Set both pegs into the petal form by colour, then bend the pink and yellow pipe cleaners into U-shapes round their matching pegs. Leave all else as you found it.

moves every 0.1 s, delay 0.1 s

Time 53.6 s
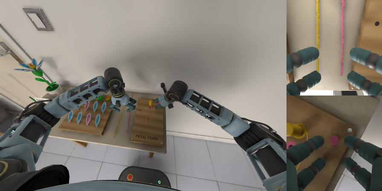C549 R531627344487592538595500532026t519479631i519521631m481521631r481479631e597588276 L477622327502600500600498495034t519525609i519475610m481475610r481525610e408583296 E507548

L501523498
hold
L500504499
hold
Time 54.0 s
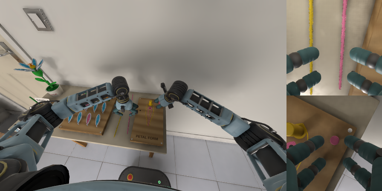C548 R531627344487592538595500532026t519479631i519521631m481521631r481479631e598589276 L477630327500600500600500496034t519525609i519475610m481475610r481525610e408584296 E507548

hold
hold
R499501500t500505500i500495500m500495500r500505500 L500507497
L500515495
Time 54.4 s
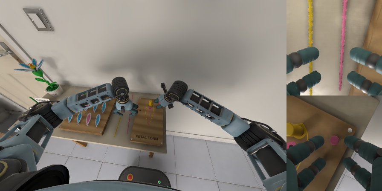C548 R531627344487592538595500532025t519480631i519521631m481520631r481480631e597589276 L477630327500600500600500496034t519525609i519475610m481475610r481525610e408585295 E507548

Rm500495500 L500523495
R500501499t500505500i500495500m500495500r500505500 L500526496501500500500
Rt500505500i500495500m500495500r500505500 L500524498
R500500499m500495500r500505500 L500519499
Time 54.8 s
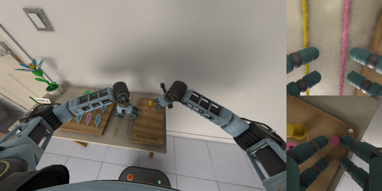C548 R531627344487592538595500532012t519486631i519515631m481514631r481486631e597589276 L477638326500600500600500496034t519525609i519475610m481475610r481525610e408587294 E507548

Rt500505500i500495500m500495500r500505500 L500512499
Rt500505500i500501500m500495500r500505500
Rt499500500m500495500r500505500
Rt500499500i500500499m500495500r500505500 Lr500502502
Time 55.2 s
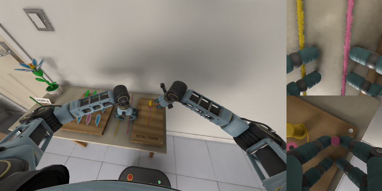C548 R531627344487592538595500532010t519490632i519515632m481509631r481491631e597589276 L477640326501600500600499496034t519525609i519475609m481475609r481524608e408588293 E507548

Rt500501499i500498499m500497500r500503500
Rt500511496i500484494m500487494r500512494 Lm500499501r500503503
Rt500520490i500472485m500475484r500525484 Li500499501
Rt500525485i500464477m500467475r500533475
Rt500524486r500531476 Lr500503503
Lr500504503
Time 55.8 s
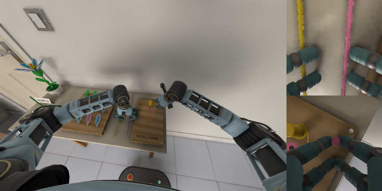C548 R531628344487592538595500532005t518492630i519513631m481505630r481495630e597589276 L477640326501600500600499496034t519525609i519475609m481475609r481524609e408588293 E507548

Ri500464477
hold
R501496499 Lm500498501
R501491499 Li500498501
R501484499 Lr500505502
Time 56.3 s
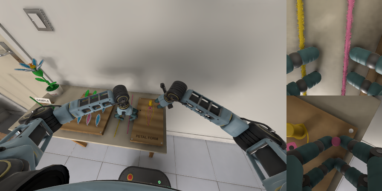C548 R531627344487592538595500532005t518492630i519513631m481505630r481495630e597589276 L477640326501600500600499496034t519525609i519475609m481475609r481524609e408588293 E507548

R500477499501500501500 Lm500498502r500505503
R493474496e496496506
R481475488
R468483481
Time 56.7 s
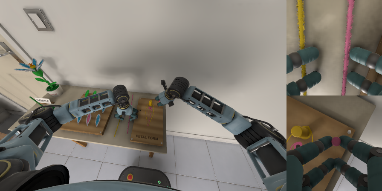C548 R529620343487591539595500532005t518492630i519513631m481505630r481495630e597587278 L477640326501600500600499496034t519525609i519475610m481475610r481525610e408588293 E507548

R457492476 Lr500505502
R459502477
R469511483
R483513489 Li500498501r500505502
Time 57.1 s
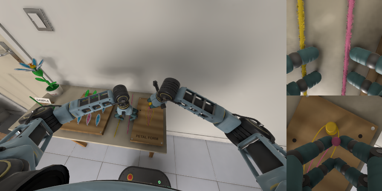C548 R517619336487591539595500532005t518492630i519513631m481505630r481495630e590588282 L477640326501600500600499496034t519525609i519475610m481475610r481525610e408588293 E507548

R493510495
Lm500497501r500505502
hold
hold
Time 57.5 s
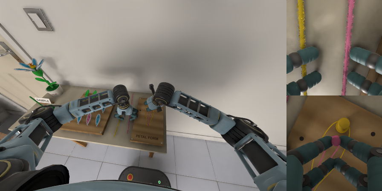C548 R515621335487591539595500532005t518492630i519513631m481505630r481495630e589590282 L477640326501600500600499496034t519525609i519475610m481475609r481525610e408588293 E507548

Lm500497501r500506502
R501500499 Lt500495500i500504501m500503501r500499501
R501503499 Li500504500m500504500r500497500
R501506499 Lt500495500
R501509500 Lt500495500i500506500m500505500r500496500
R501509500 Lt500495500i500505500m500505500r500495500
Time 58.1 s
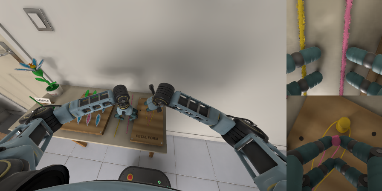C548 R515623335487591539595500532005t518492630i519513631m481505630r481495630e589590281 L477640326501600500600499496026t519520609i519478609m481478609r481522609e408588293 E507548

Lt500495500i500505500m500505500r500495500
R501503499 Lt500495500i500505500m500505500r500495500
Rt500522487i500464476 Lt500495500i500505500m500505500r500495500
Lt500495500i500505500m500505500r500495500
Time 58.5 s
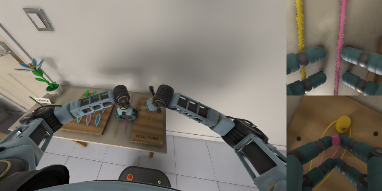C548 R515624335487591539595500532005t518492630i519513631m481505630r481495630e589591281 L477640326501600500600500496014t519514609i519484609m481483609r481517609e408588293 E507548

Lt500495500i500505500m500505500r500495500
Lt500495500i500505500m500504500r500496500
Lt500495501i500505501m500504501r500496501
Lt500495501i500504501m500504501r500496501
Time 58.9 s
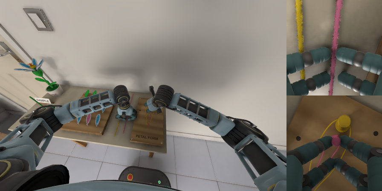C548 R515624335486591539595500532005t518492630i519513631m481505630r481495630e589591281 L477641326500600500600500496002t519508609i519490609m481489608r481511608e408588293 E507548

Lt500495500i500505500m500504500r500496500
Lt500500499i500500499m500505500r500495500
Lm500505500r500495500
Li500500499m500505500r500495500
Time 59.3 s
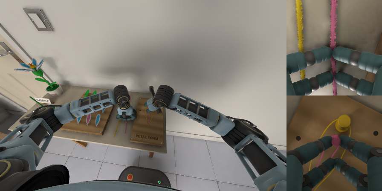C548 R515625335486591539595500532005t518492630i519513631m481505630r481495630e589591281 L477640326500600501600500496000t519506610i519490610m481492609r481508609e408588294 E507548

Lt500498499i500502499m500502499r500498499
Lt500496498i500505497m500504496r500496496
hold
R500501499
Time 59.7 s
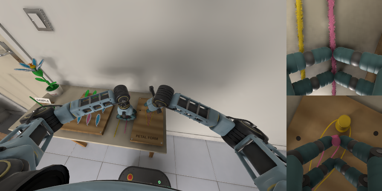C548 R515625335486591539595500532005t518492630i519513631m481505630r481495630e589591281 L477640326500600500600500496000t519506609i519490609m481492609r481508609e408588294 E507548

R499503499
R498505499
R498508499
R499510499
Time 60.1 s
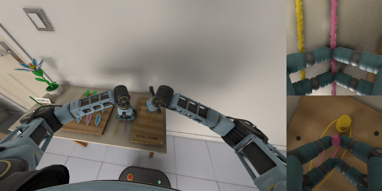C548 R514625335487591539595500532005t518492630i519513631m481505630r481495630e589591281 L477640326500600501600500496000t519506609i519490609m481492609r481508609e408588294 E507548

R499512499
R500511500
R500506500
R500501499
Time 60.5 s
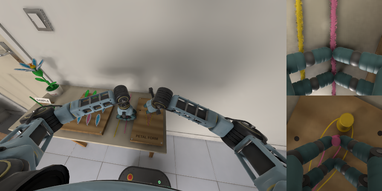C548 R514628335487591539595500532005t518492630i519513631m481505630r481495630e588592280 L477640326500600501600500496000t519506609i519490609m481492609r481508609e408588294 E507548

R500500499
hold
Rt500522488
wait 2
R500503499
R500505499
R500506499
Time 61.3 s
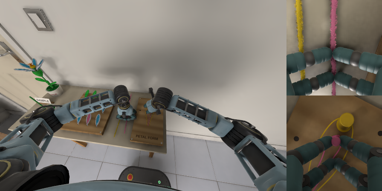C548 R514628335487591539595500532005t518492630i519513631m481505630r481495630e589592280 L477640326500600501600500496000t519506609i519490609m481492609r481508609e408588294 E507548

hold
R500503499
R500500499
R500499499
hold
